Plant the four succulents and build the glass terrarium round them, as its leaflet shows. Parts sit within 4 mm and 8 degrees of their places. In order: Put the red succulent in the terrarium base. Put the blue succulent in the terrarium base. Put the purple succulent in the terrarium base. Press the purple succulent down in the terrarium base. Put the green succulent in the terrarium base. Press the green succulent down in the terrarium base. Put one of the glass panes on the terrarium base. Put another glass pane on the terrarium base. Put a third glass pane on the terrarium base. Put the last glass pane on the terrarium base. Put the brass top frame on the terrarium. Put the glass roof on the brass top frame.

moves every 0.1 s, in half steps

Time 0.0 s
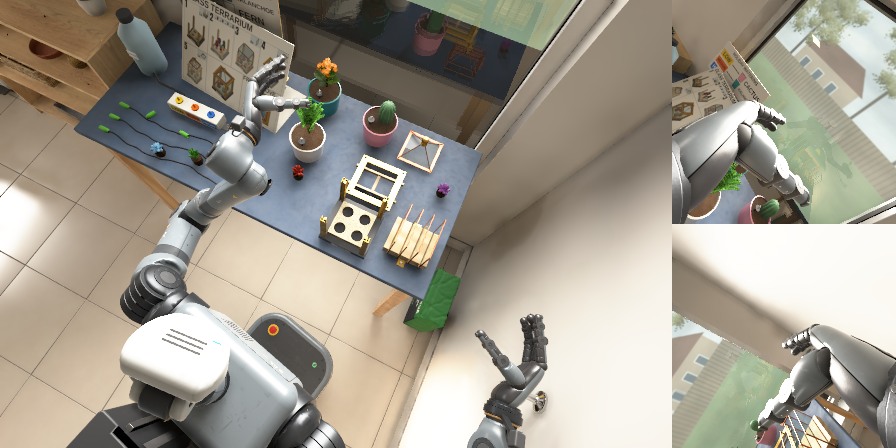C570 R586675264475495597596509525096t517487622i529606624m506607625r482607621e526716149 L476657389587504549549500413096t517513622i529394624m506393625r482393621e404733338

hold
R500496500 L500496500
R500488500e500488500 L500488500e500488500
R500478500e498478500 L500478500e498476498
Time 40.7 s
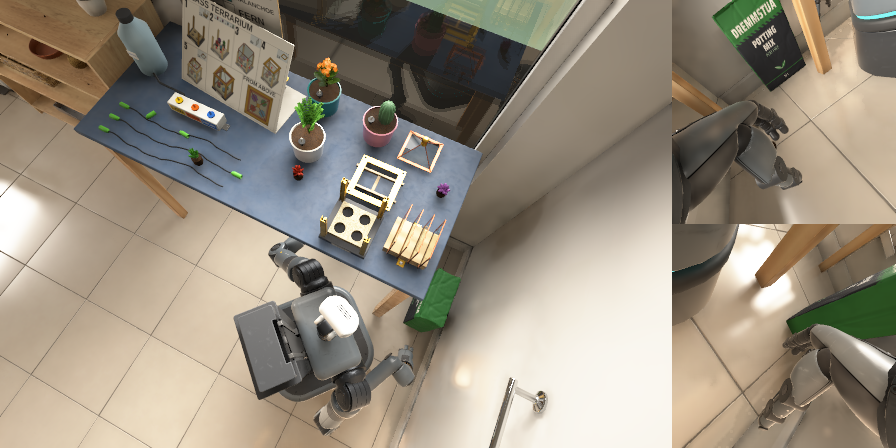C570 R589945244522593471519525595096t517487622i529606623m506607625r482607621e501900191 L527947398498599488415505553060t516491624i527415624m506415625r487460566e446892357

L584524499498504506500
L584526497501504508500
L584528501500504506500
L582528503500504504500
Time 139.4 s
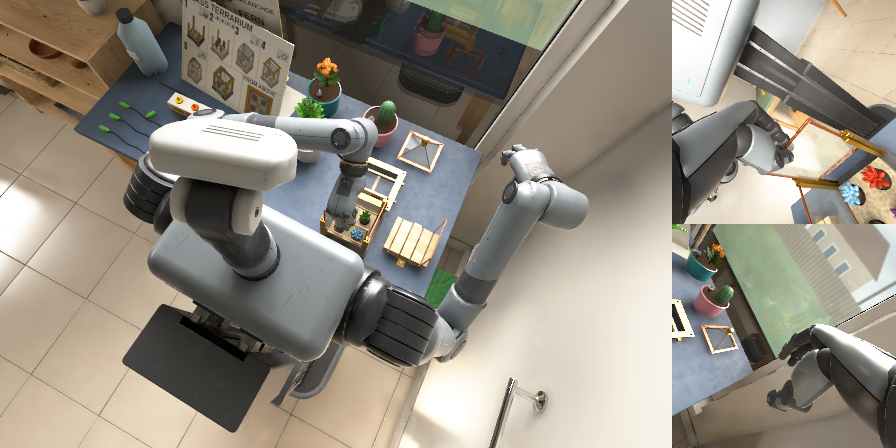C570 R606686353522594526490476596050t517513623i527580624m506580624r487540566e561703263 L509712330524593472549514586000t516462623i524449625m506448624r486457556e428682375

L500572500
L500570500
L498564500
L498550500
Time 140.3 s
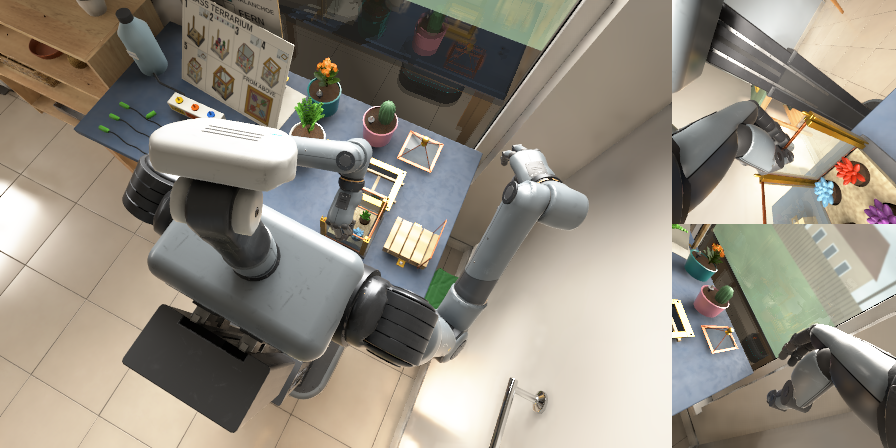C570 R606686353522594526490476596050t517513623i527580624m506580624r487540566e561703263 L509730330524593472548514586000t516462623i524449625m506448624r486457556e426687371

Lt501493498i500505498m500502499
L500498500t500501500i500499500m500499500
Lt500501500i500498500
Lt500501500i500498500m500498500
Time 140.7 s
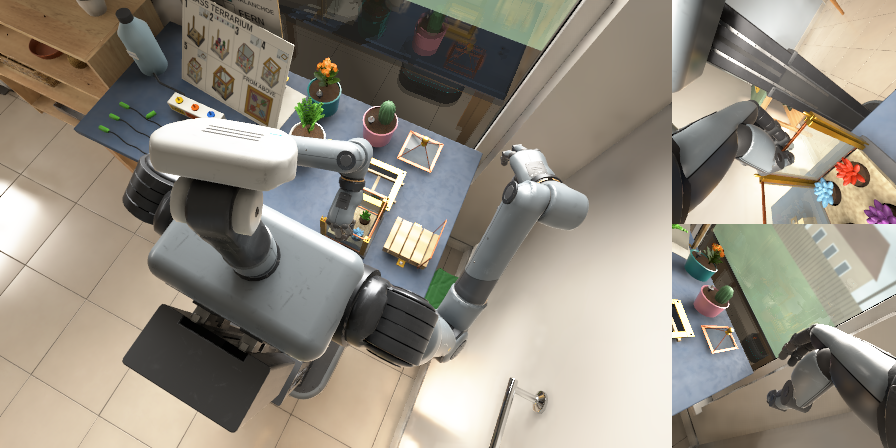C570 R606686353522594526490476596050t517513623i527580624m506580624r487540566e561703263 L509729330523593472548514586001t516465624i524447625m506447624r486457556e426687371

Lt500502500i500497500m500498500
Lt500505500i501494500m500493500r500501502
Lt500508500i501488501m500491500r500501505
Lt500506500i501490500m500492500r500501505
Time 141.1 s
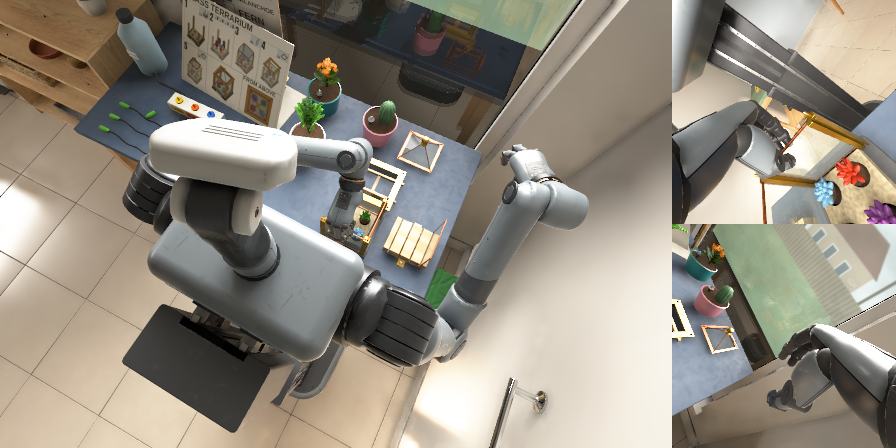C570 R606686353522594526490476596050t517513623i527580624m506580624r487540566e561703262 L509729330523593472548514586015t516470624i525439626m506439624r487458559e426687371

Lt500502500i501495499r500501505
L500496500t501499500i500500499m500499500r500501505
L506476498502496500500t501504500i500496499m500494500r500501504
L516454497504488502500t500507500i501493500m500492500r500501504
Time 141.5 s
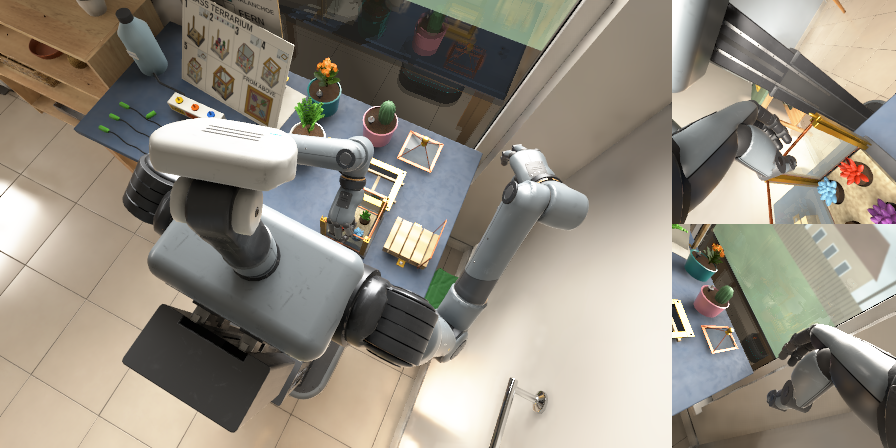C570 R606686353522594526490476596050t517513623i527580624m506580624r487540566e561703263 L510726330524593473546513588022t517472624i525434624m506434624r487459565e427687371

L540444495510470503500
L566444492514450505500
L590460490512434503500t500501500
L606480489508424499500
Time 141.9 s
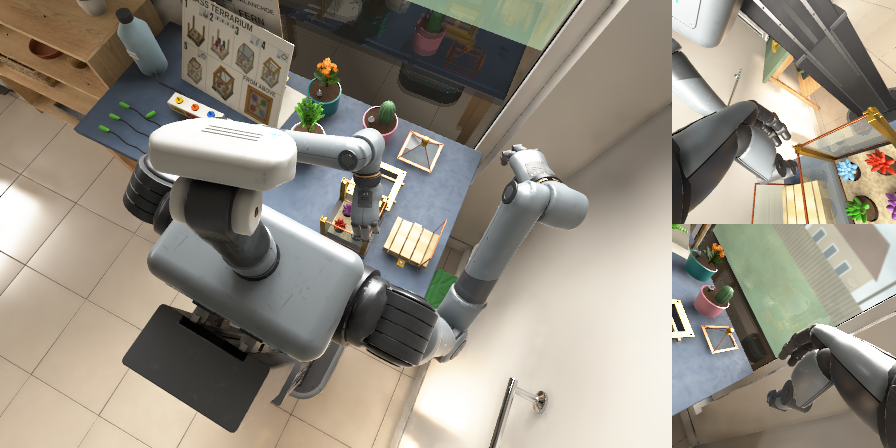C570 R606686353522594526490476596050t517513623i527580624m506580624r487540566e561703263 L523716329527596489515507599032t516478624i526429625m506429624r487460567e432685372

L612494491498422498500
L610502493488426499500
L606506495479430509500
L602506497473434520500
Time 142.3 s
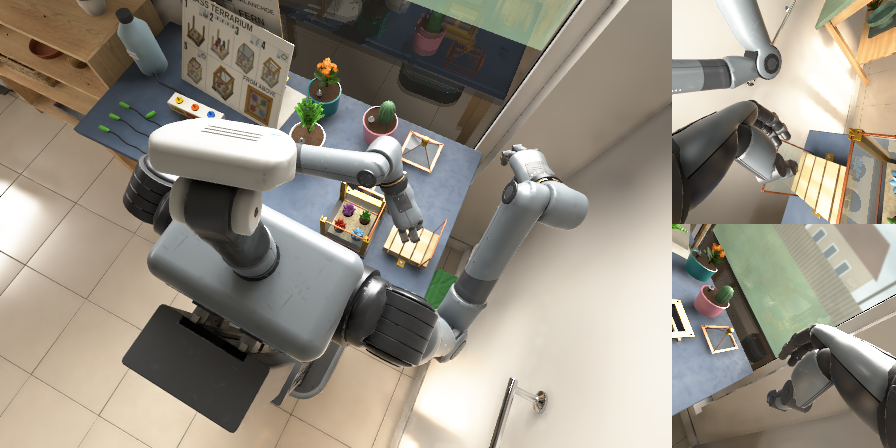C570 R606686353522594526490476596050t517513623i527580624m506580624r487540566e561703262 L549716327523597495455516588032t516478624i526429625m506429624r487460567e442690366

L596504498470438530500e573490483
L590504500466440538500e577458507
L580506505464446538500e572456503
L571512505466452534500e565476484
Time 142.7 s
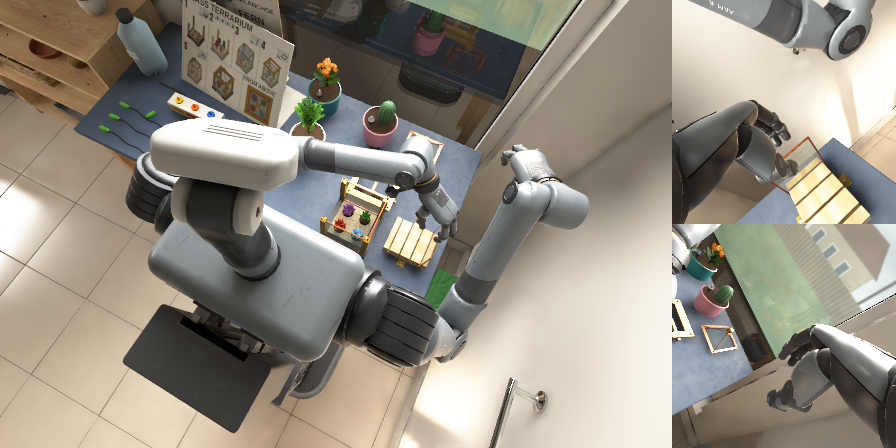C570 R606686353522594526490476596050t517513623i527580624m506580624r487540566e561703262 L567717327501597475420516558032t516478624i526429625m506429624r487460567e459684365

L554520502474464526500
L536524502483474515500
L518518501492486507500
L504510500498494502500
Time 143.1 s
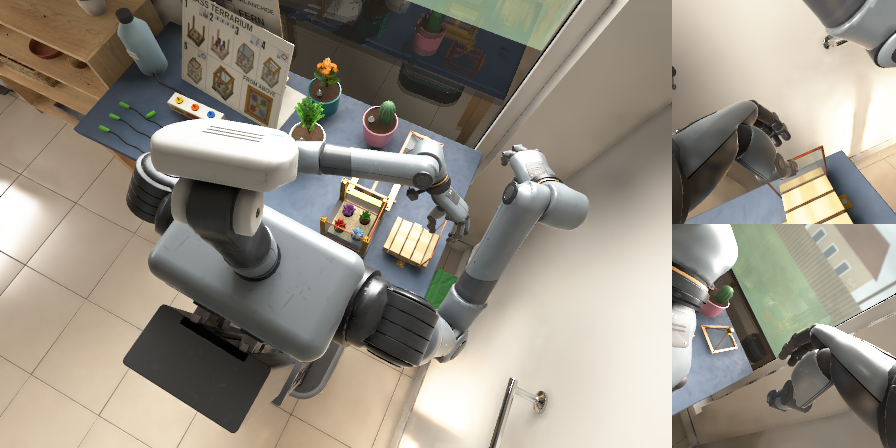C570 R606686353522594526490476596050t517513623i527580624m506580624r487540566e561703263 L573721326495593464411512543032t516478624i526429625m506429624r487460567e466683361

L500502500
hold
hold
hold
L500512500500502500500t500497500i500502500m500502500
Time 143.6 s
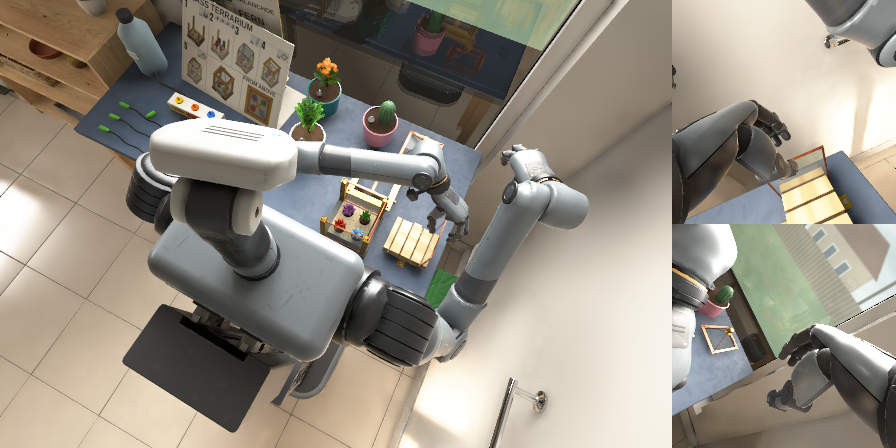C570 R606686353522594526490476596050t517513623i527580624m506580624r487540566e561703263 L573721326495593464410512543032t516478624i526429625m506429624r487460567e466683360

L502526500t500494500i500505500m500505500
L502538500
L500542500t500495500i500505500m500505500
L500534498t500496500i500505500m500505500
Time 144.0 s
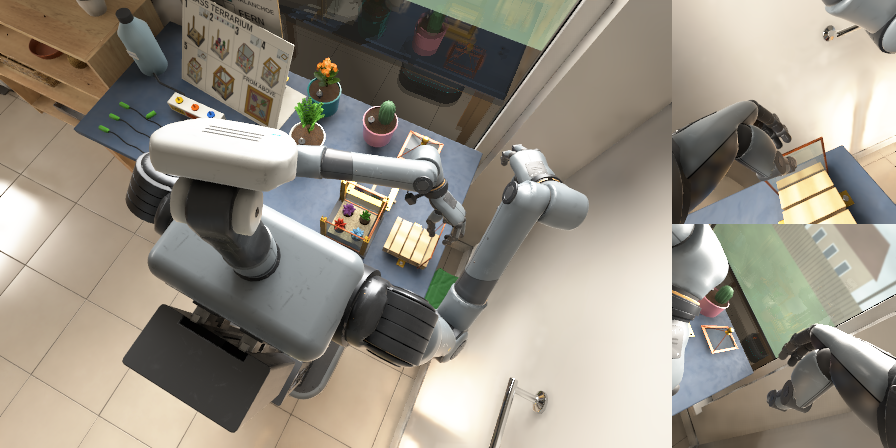C570 R606686353522594526490476596050t517513623i527580624m506580624r487540566e561703263 L574728326495593464411512543022t517472624i525434625m506434624r487460567e467684358

L500522498500500498500t500496500i500505500m500505500
L500512500t500496500i499505500m500505500
Lt500495500i499505500m500505500
Lt500495500i499505500m500505500
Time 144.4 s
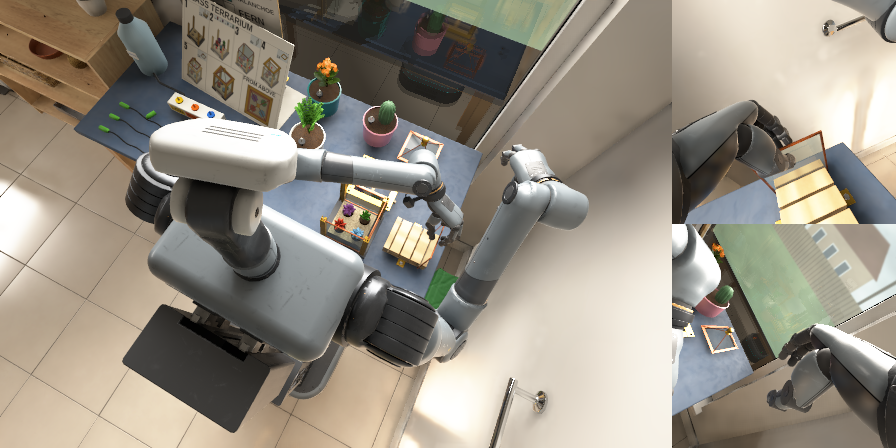C570 R606686353522594526490476596050t517513623i527580624m506580624r487540566e561703263 L574731326495593464411512543011t517467624i525440625m506440624r487460567e467685357

Lt500495500i499506500m500505500
Lt500495500i499506500m500505500
Lt500495500i499506500m500505500
Lt500498500i500503500m500503500
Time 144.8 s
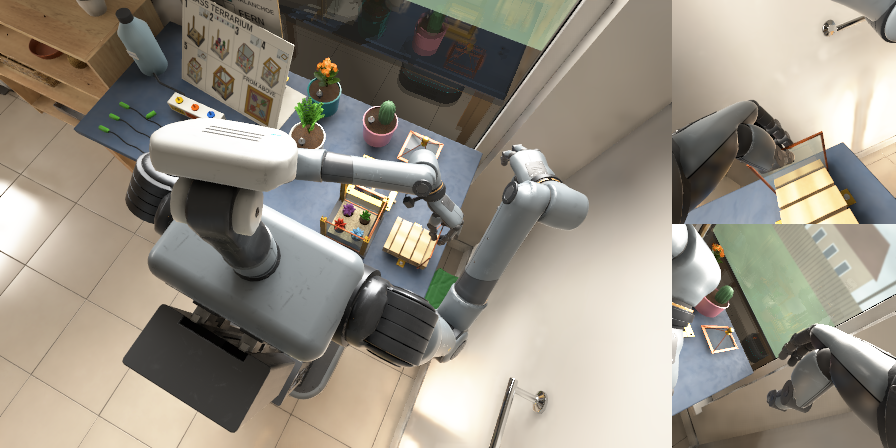C570 R606686353522594526490476596050t517513623i527580624m506580624r487540566e561703263 L574731326495593464411513543001t517463624i524445626m506445625r487460567e467685357

Lt501489496i500506497m500504498r500500499
Lt503479491i499511495m500508495r500500497
Lt504471486i499514493m500511493
L500494500t504473487r500500497
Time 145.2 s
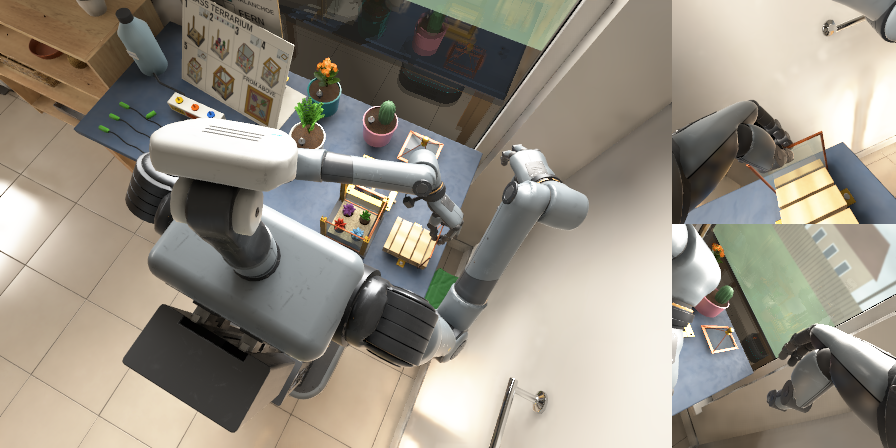C570 R606686353522594526490476596050t517513623i527580624m506580624r487540566e561703263 L574732326495593464411512543000t516460623i524446625m506447624r487460564e467685357

L500472500i499516493m500512493r500500497
L498442500r500500497
L494412500r500500497
L486392505
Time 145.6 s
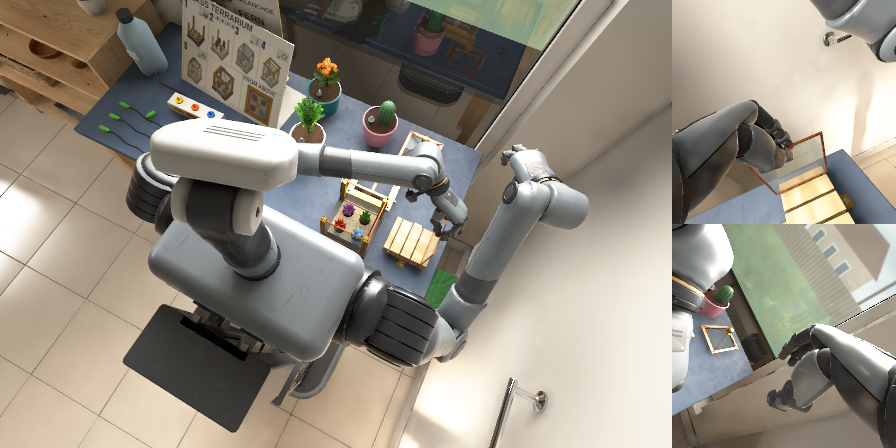C570 R606686353522594526490476596050t517513623i527580624m506580624r487540566e561703263 L574720326496593464411513543000t516460623i524446625m506447624r487460561e466683360

L461396515r500500497e471472548
L435408524e446468564
L414420532498500500500e431488551
L404426534m500512494r500499498e422504535
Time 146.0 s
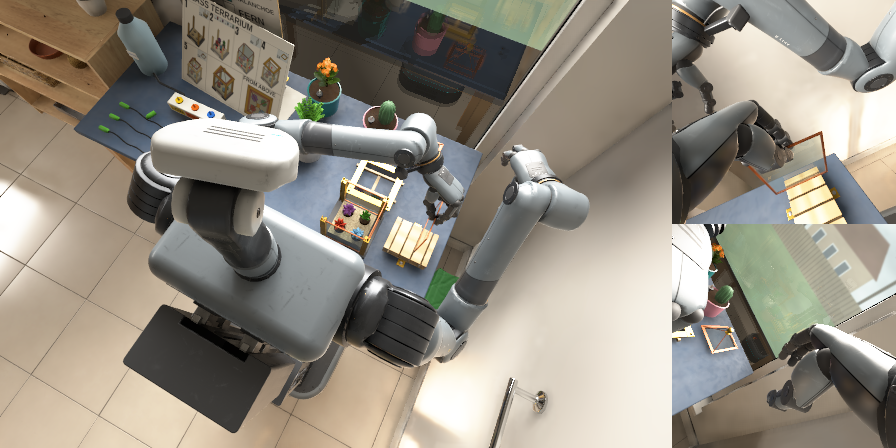C570 R606686353522594526490475596050t517513623i527580624m506580624r487540566e561703262 L561700331496593465411513543000t516460623i524446625m506447624r487460558e456678371

L400434537498502500500
L398440537498502500500
L392456539r500498499
L386472541498502500500
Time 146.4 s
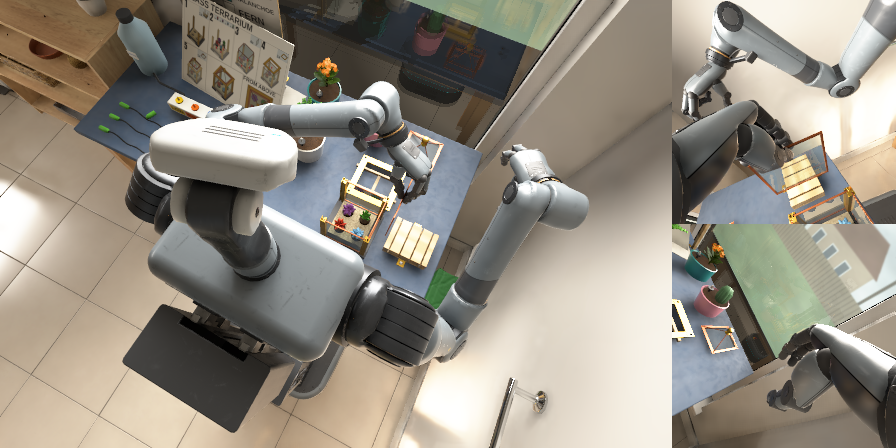C570 R606686353522594526490475596050t517513623i527580624m506580624r487540566e561703263 L542689338497593464411514543000t516460623i524446625m506447624r487459557e437679377

L383486544
L381496544
L385504544498502500500
L394510541
